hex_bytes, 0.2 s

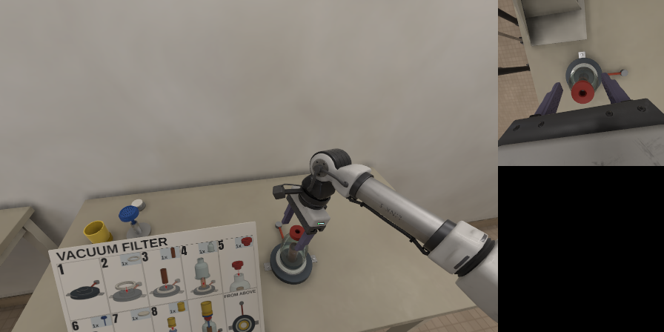R 116 499 340, -24 97 -7, -29 0 96, 73. Base. Camera 666, 0 62 78, 100 0 0

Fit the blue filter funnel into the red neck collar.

9F68DC8128218E17CF426800800800
